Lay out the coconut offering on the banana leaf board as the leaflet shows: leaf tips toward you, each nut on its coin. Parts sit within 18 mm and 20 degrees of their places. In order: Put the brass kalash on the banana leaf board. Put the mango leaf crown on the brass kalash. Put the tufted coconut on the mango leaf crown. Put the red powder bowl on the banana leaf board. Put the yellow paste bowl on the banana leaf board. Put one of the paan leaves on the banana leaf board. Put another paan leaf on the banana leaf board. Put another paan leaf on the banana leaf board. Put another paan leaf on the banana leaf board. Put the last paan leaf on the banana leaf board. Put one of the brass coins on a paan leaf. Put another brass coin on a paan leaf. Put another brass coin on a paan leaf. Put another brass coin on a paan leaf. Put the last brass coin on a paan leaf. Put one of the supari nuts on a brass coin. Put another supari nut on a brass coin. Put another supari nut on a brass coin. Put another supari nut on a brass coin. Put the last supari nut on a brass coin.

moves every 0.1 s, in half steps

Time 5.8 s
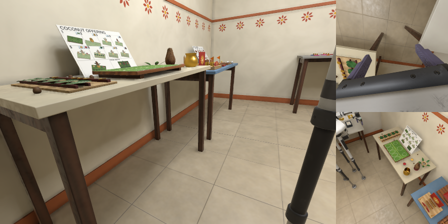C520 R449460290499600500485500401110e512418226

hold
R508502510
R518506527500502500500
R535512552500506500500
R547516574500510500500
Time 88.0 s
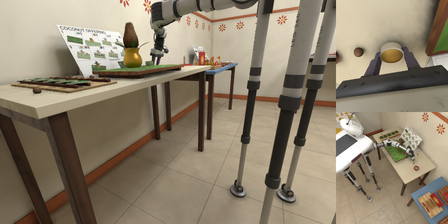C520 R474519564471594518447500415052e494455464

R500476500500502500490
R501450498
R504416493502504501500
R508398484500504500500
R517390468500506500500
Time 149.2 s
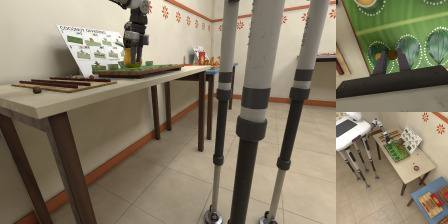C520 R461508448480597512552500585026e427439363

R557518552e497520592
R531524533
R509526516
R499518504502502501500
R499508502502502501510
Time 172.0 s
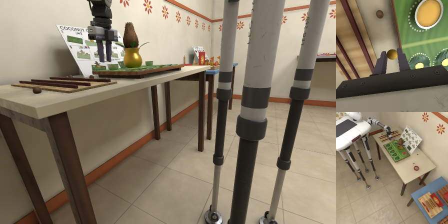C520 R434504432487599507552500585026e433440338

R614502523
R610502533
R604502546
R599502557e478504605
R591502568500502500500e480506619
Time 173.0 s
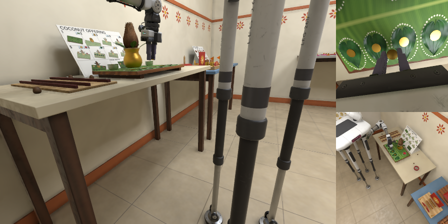C520 R480505466488599507553501585026e429439389

R557502598
R554502599501500498500
R554502599
R553502600
R553502600500500500500
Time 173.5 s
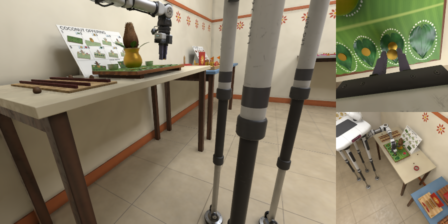C520 R494506492488599507552500585026e439440417

R551506597e561516589
R542518581
R530528563
R512534539
R502532518
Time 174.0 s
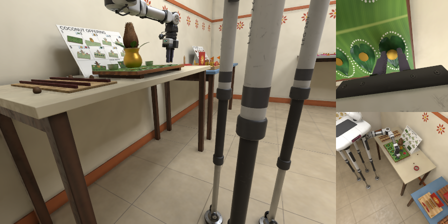C520 R502511508488599507552501585026e452445434

R497522505
R499510502500500500510
hold
hold
hold
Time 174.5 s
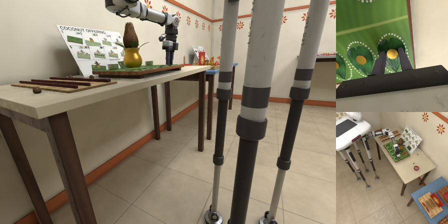C520 R502513509488599507552500585036e452446434

hold
hold
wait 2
R497486486500506500500
R491474470500512500500
R478474440502520501500
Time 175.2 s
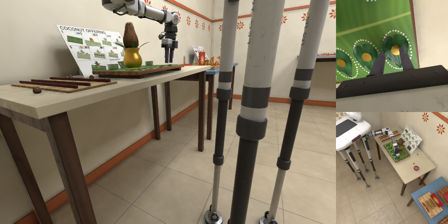C520 R500510504488599508557500582036e450445432

R468484414503526499503
R461492400501530498500
R459496396498532499500
R459498393500532500500
R459498393500532500500
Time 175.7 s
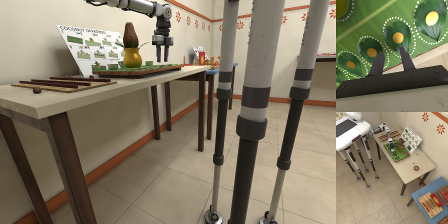C520 R491509478491599512577499564039e435442409

R453498394500532500500
R447498400497532501500
R435498406497530501500
R428498413498530499500e482504358
R418498421500532500500
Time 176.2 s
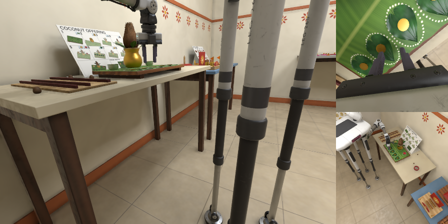C520 R475508454495599513592500540039e427440376

R410498433500532500500
R401498446500532500500
R396498457498532499500
R391500468497532501500
R387500478499532502500
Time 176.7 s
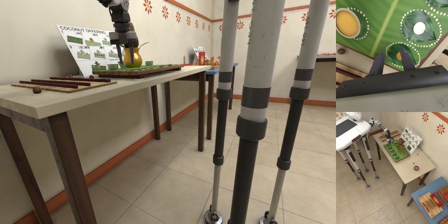C520 R449508442498599514599500513039e430441347

R387500485500532500500
R387498489500532500500
R387498492500532500500
R389502493500532500500
R398514494500530500500e496522509
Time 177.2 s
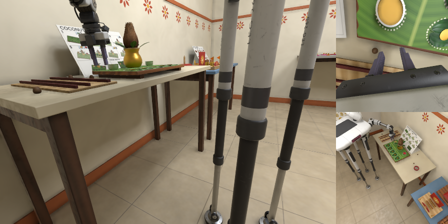C520 R420508440503599514599499485039e431443342

R411530496500528500500e493532517
R441542502500522500500
R472542506501516503500
R492528504501508503500
R499512502
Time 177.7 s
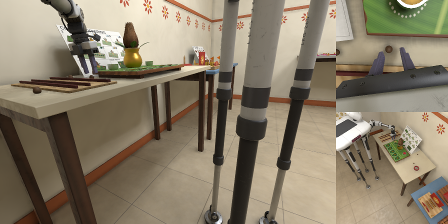C520 R409516440504599513596500471039e430450345

hold
hold
R497512505
R491524511
R492530512
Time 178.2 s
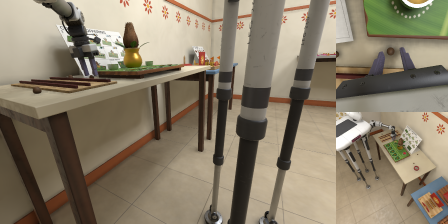C520 R408519441504599513596500471039e430451346

R496524507
R501514503
hold
hold
R500500500500500500476
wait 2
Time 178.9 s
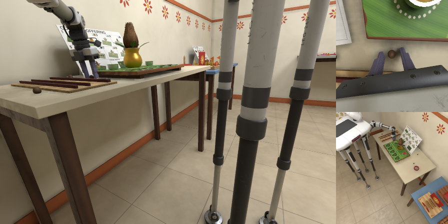C520 R408522442504599513596500471039e430453347

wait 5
R500500500500500500494
hold
hold
R500484500500494500500
R503464499500486500500
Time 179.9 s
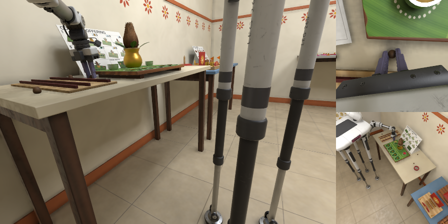C520 R408521442504599513596500472019e430452347

R508444498500476500500
R522438496500468500500
R540448493500462500500
R559468491500460500500
R570486496498458499500
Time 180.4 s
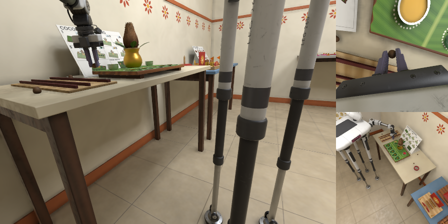C520 R416508441500599514600500500019e431444343

R574494504498458499500
R576500512500460500500
R575500517500460500500
R574500518500460500500
R573500520500460500500
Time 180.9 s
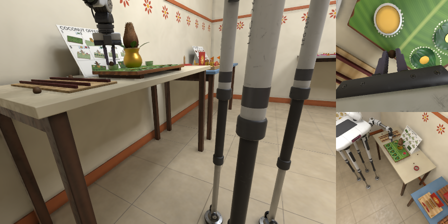C520 R435508443495599513593500536019e430440346

R574502523500460500500
R573500524500458500500
R573500524500458500500e490498558
R573502524500460500500e491500564
R573504524500460500500e492502569
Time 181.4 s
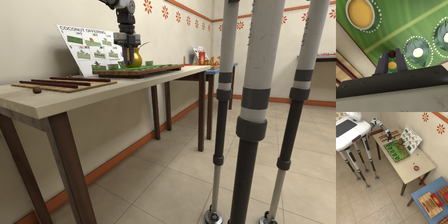C520 R454508449490599510575500566019e428439359

R570502525500460500500e492502569
R562506522500464500500e496504567
R551510517500472500500
R531518511500482500500
R513522509501492498500
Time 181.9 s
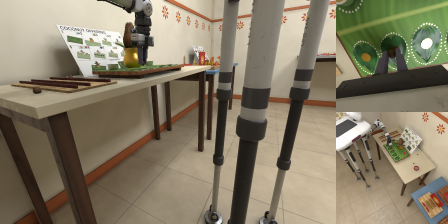C520 R468510454488599507554501584019e427440375

R504518505
R502508501500500500519
R500502500
hold
hold
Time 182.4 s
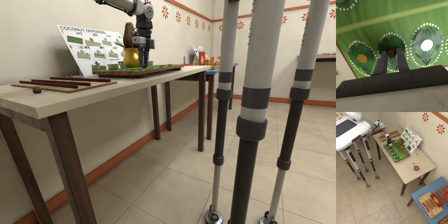C520 R469513455488599507553500585023e427441376

hold
hold
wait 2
R499478494500502500500
R496460485500508500500
R474458456500520500500
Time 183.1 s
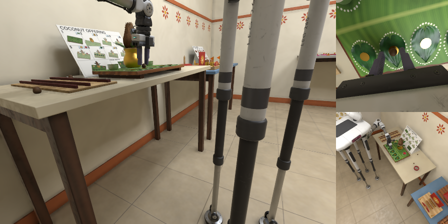C520 R468509454488599508555500583038e427439374

R450470428500530500500
R434484412500536500500
R431498408498538499500
R429506409498540499500
R429510409500540500500
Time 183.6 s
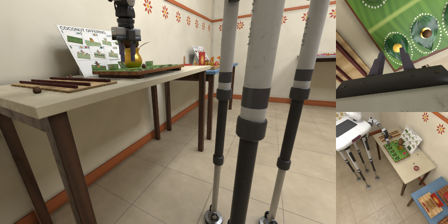C520 R453505433491599511578500563038e432438340

R429510409500538500500
R430512407500538500500
R429512409500540500500
R430512407500540500500
R429512409498540499500
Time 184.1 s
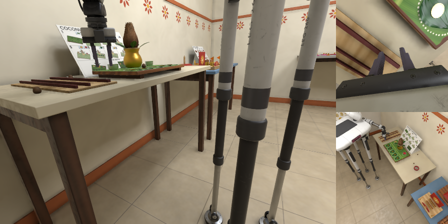C520 R435508409496599514594500533038e449441312

R429512409498538499500e556520441
R429512409499540502500e551518450
R430512407500540500500e547516459
R430512407500540500500
R430518410500538500500
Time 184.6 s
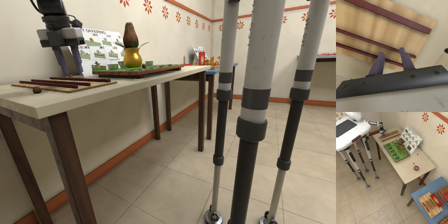C520 R417512386501599514600499499038e462445300

R431512413499538502500
R438516420499536502500
R451518436500528500500
R465518455500520500500
R481510475
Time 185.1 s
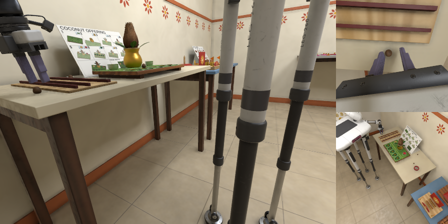C520 R402515367504599514596500472038e465448297

hold
hold
hold
R494516506
R489528509
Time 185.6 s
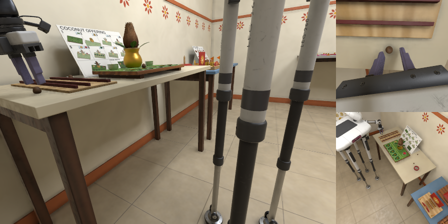C520 R401517366504599513596500471038e465449297

R492534509
R496526507
R499516502
hold
hold
